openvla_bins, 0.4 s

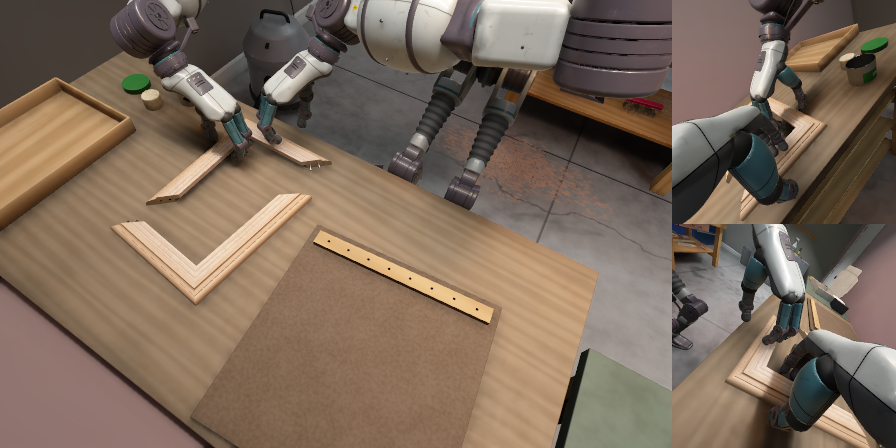R -236 -179 859, -1 57 82, 81 48 -33, 61, tips 21 17 153, 30 98 155, 6 98 155. L -106 -214 869, -7 59 81, 80 -45 40, 52, tips 21 -22 153, 30 -94 155, 6 -95 154. Base. Camera 640, 3 -56 -83

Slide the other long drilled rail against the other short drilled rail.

122 118 109 128 128 127 122 128 129 128 128 127 128 128 127 128 130 121 105 128 128 128 123 128 131 128 128 127 128 128 126 128 128 128 128
